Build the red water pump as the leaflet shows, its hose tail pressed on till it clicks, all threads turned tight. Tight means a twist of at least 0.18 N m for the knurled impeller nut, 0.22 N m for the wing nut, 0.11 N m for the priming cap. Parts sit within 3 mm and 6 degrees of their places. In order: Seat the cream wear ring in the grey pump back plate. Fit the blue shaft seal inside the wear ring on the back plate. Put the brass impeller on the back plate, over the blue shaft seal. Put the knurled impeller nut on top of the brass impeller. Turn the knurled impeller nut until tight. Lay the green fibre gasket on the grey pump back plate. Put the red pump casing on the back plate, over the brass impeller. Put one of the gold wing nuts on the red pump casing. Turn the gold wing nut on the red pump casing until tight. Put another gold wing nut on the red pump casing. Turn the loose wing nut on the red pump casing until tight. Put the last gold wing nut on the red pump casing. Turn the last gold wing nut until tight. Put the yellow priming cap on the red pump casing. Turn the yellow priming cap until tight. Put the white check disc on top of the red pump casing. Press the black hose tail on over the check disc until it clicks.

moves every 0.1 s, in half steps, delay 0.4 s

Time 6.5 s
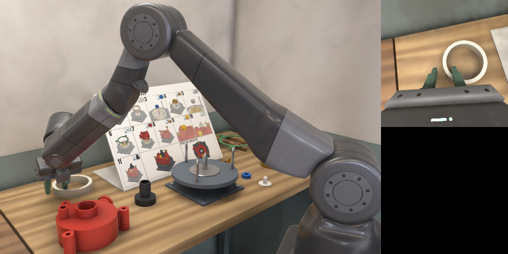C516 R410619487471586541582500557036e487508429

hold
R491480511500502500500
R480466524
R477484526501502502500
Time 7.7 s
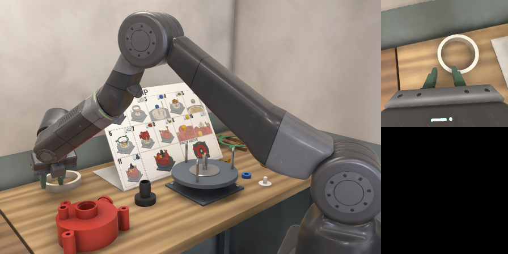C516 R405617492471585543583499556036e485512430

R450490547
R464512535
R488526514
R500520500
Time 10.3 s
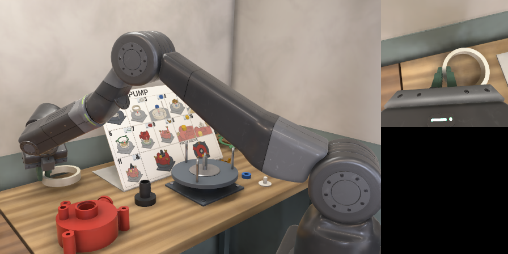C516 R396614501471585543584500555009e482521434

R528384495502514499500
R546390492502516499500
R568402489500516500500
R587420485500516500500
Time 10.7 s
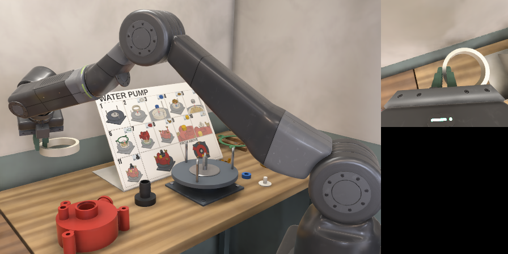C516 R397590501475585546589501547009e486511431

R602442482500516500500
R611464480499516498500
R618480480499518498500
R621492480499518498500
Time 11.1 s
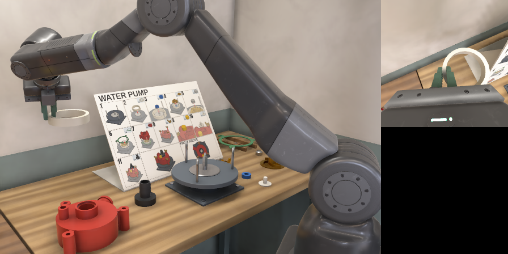C516 R408568500480585549593501536009e495497427

R624498481502518499500
R623500484502518499500
R622500489499518498500
R621500495499516498500
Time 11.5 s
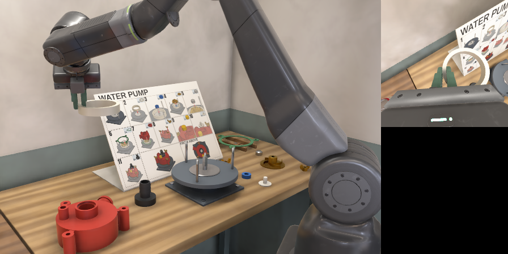C516 R432561495487585550597501524009e512481422

R621502505499516498500
R621500515500516500500
R618502529500516500500
R614506539502516499500
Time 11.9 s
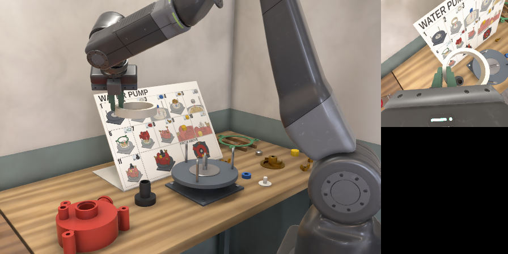C516 R458561493493585552599501512009e529471418

R602522548500516497500
R588550545499516498500
R568576537500514500500
R545594525502512499500
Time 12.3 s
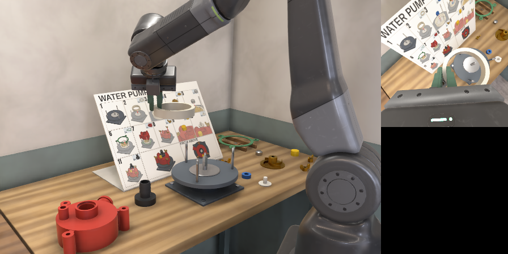C516 R483561497499585552600501500009e543466416

R524588510502510499500
R511566502500506500500
R504536499500504500500
R502514499
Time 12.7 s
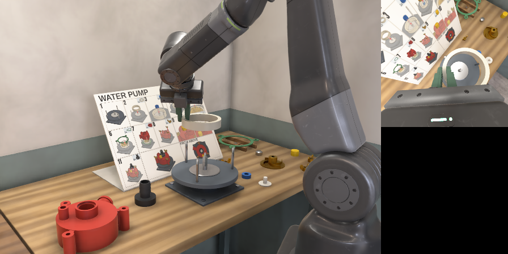C516 R500574506505586552599501490009e545466421

hold
hold
hold
hold
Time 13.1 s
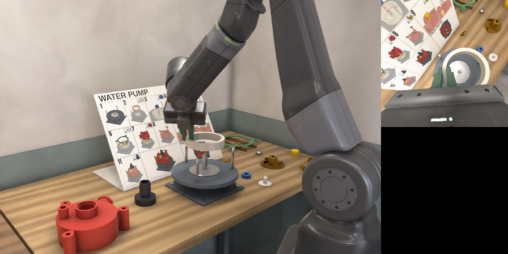C516 R502587507508585551599500485009e538470429

R500498497
hold
R500498497
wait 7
R503508498
R505520497
R503530498501500502500
R502534499
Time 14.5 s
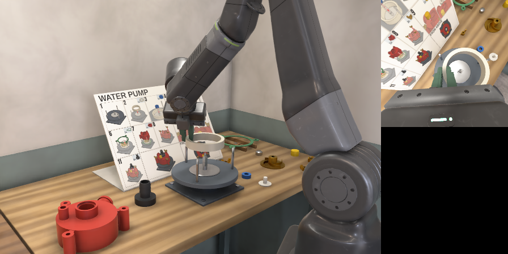C516 R502587507508585551599500485009e538470429

R502536499
R502536499
R500534497
R500534497
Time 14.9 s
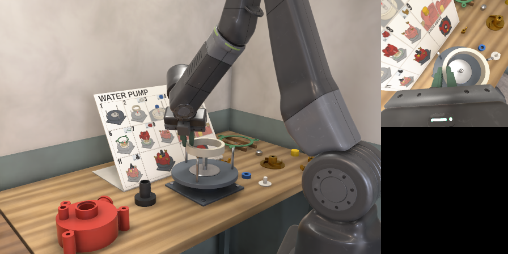C516 R503592507507585552599501485009e536471431

R502532499
R503532498
R503524498
R500514497
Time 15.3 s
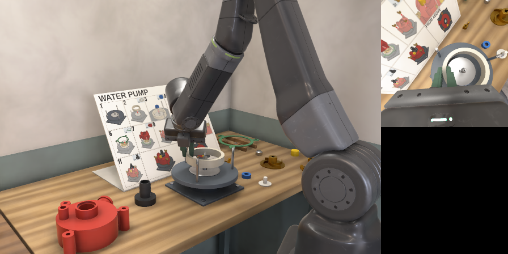C516 R503600507507585552599501485009e532475436

R500504497
hold
hold
R502500499500500500536
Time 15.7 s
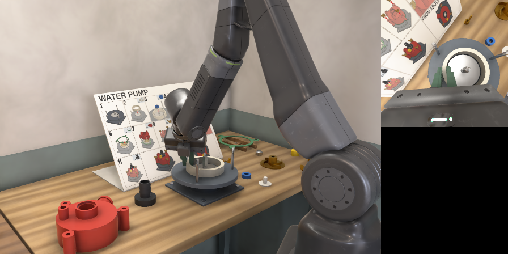C516 R503606507507585552599501485009e529478440

hold
hold
hold
hold
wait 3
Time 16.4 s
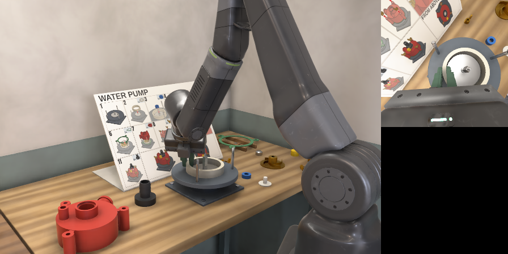C516 R503606507507585552599501485009e528479441

R500484500
R500462500
R511440502
R532420507498500501500
R562428518494502502500
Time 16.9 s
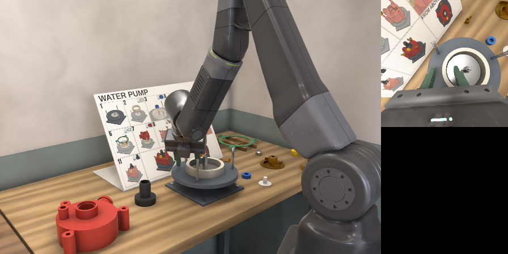C516 R503607507507585552599501485045e528479441

R592458530490504503500
R611488539487504502500
R618502539486504500500
R615516538486506500500
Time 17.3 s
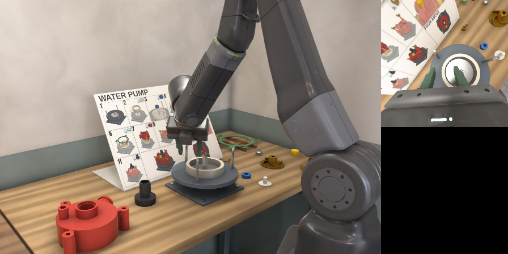C516 R506595508507586551599501485045e535473434

R611536536487506502500
R594560532487504502500
R569580522488504501500
R541580513490504500500
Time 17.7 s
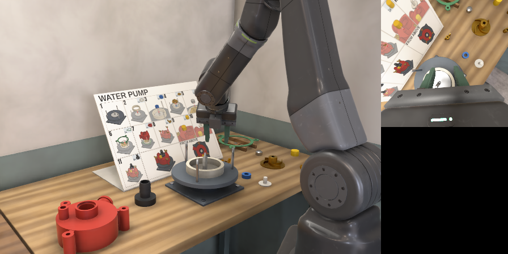C516 R527590515506590543598501482045e547469434

R518560502492502499500
R506534498
hold
hold
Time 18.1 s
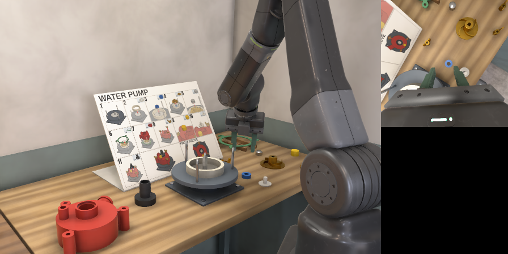C516 R547602522506594533598501479045e551474447

hold
R502522506500502500511
R505546514
R504552512
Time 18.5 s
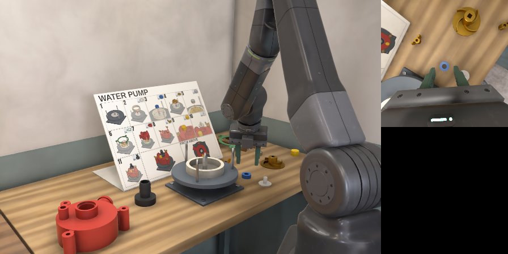C516 R550611523507595530597500478045e550478455

R501542504
R500526497
R500514497
hold
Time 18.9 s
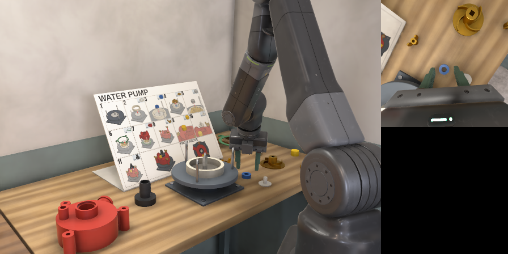C516 R550617525507595529597500477056e549482460

hold
hold
R500498497502500499460
R500498497502500499460
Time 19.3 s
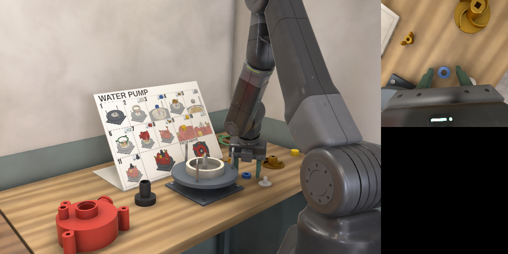C516 R550623525507595529597500477056e548486465

R502498499500500500460
R500498500500500500460
R499500498500500500469
hold
R500492497
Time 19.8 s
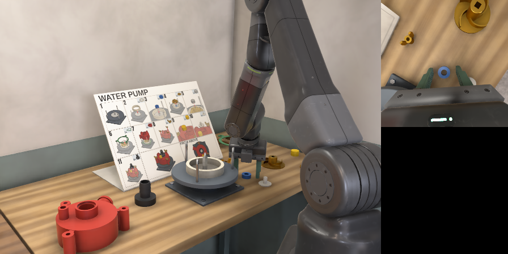C516 R550623525507595530597500477052e548486465

R502482499
R499456498501496502500
R497424495500492500500
R489398491500488500500
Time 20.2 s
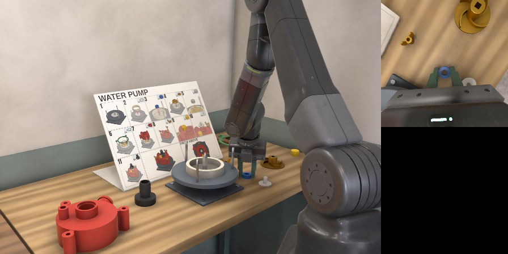C516 R550623525507595530597500477028e548486465

R478390486500486500500
R463398475500486500500
R444414466500484500500
R424438456500482500500
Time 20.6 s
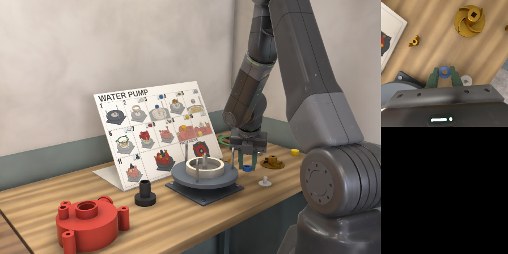C516 R550614525506595530598500480028e550480458

R411468448500484500500
R406492444498486501500
R405506445498486501500
R422516452500488500500
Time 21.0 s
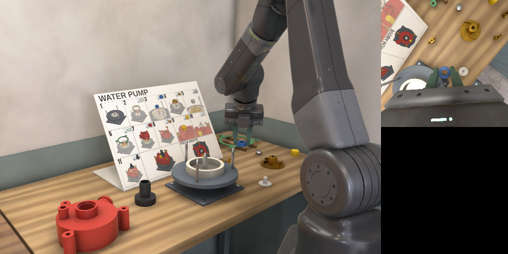C516 R542592520503595531600500491028e553470440

R450522467500492500500
R474518484
R491508494
hold
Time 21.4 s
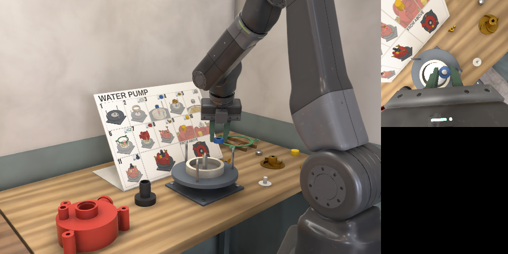C516 R522589509500595531600500502028e548468431

hold
R500510500
R500520500
R500526500
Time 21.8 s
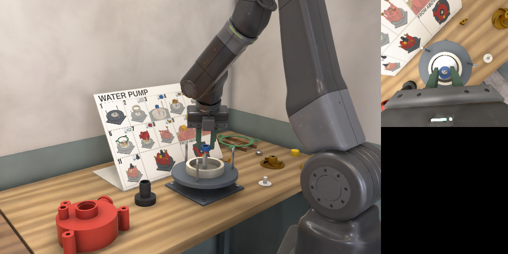C516 R515592505499595531600500505028e544469431

R502528499501498502500
R500528497
R500522497
R502514499
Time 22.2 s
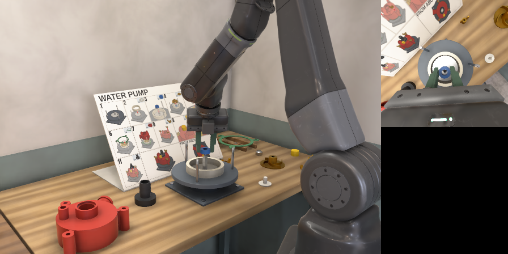C516 R515595505499595531600500505028e543470433

R502510499
hold
hold
R502520499
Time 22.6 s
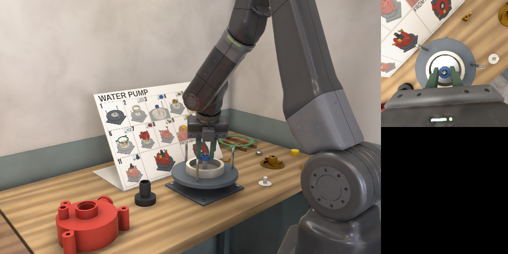C516 R515600505498595531600501506028e541472436

R502538499
R500544500
R500540500
R501530502
R501518502
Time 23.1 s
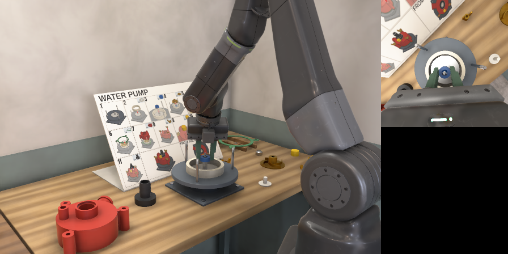C516 R515602505497595531600501506028e540472437

R502512499
R502504499
hold
hold
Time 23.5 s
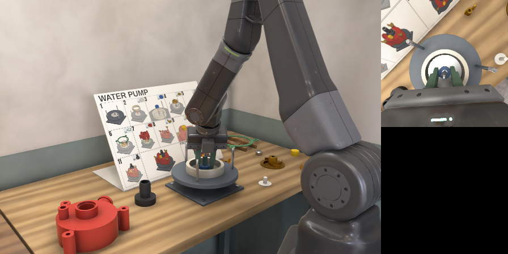C516 R515608505498595531600500506028e536475441

R502508499
R502514499
R501522502
R501528502
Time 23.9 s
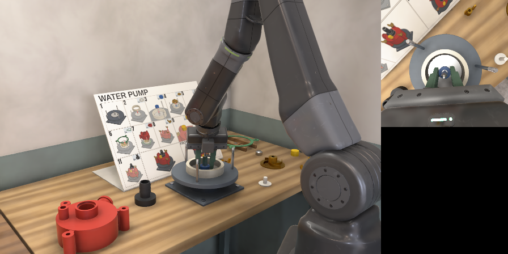C516 R515608505498595531600500506028e536475441

hold
hold
R503516500
R502506499
R502504499
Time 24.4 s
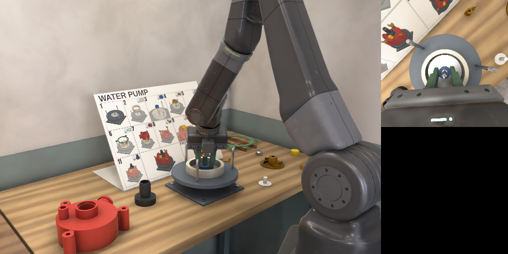C516 R515608505497595532600501506028e536475442

hold
hold
R502492499
R502478499
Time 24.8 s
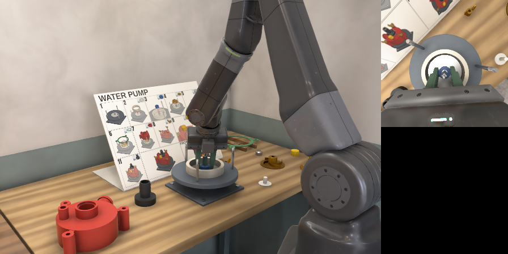C516 R515608505497595532600501506028e537475441

R500460497
R500446497
R502442499500500500500
R500442497
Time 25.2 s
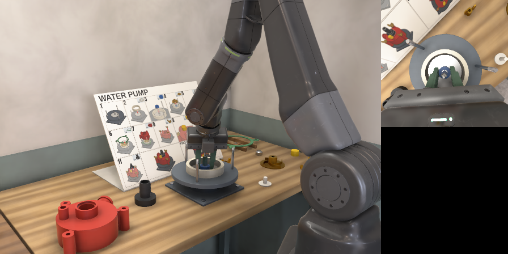C516 R515608505498595531600501506028e537475441

R500454497
R502470496
R502494499
R500502500
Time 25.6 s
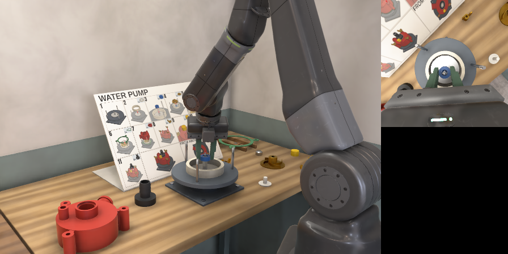C516 R515599505497595531600501506028e541471435

hold
hold
hold
hold
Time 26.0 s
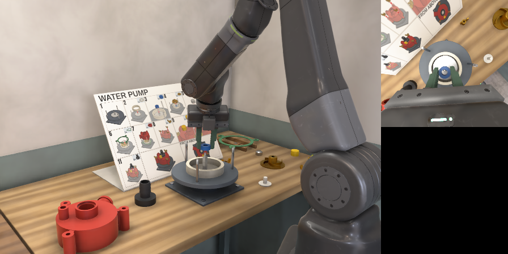C516 R515592505498595531600501506028e544469431

hold
R500500497
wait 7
R502510499
R502520499
R500526500
R499528498
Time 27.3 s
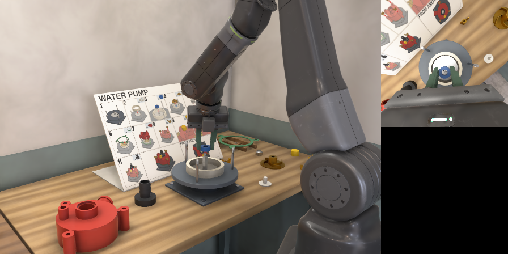C516 R515593505498595531600500506028e544469432

R500528497
R500522497
R500516497
hold
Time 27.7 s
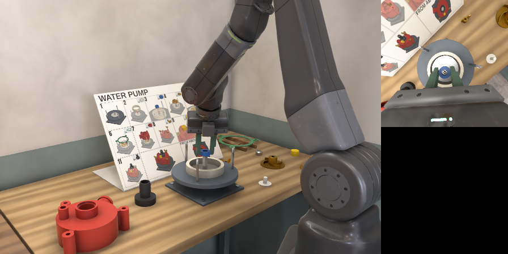C516 R515597505498595531600500506028e542470434

hold
hold
R502520499
R500536500
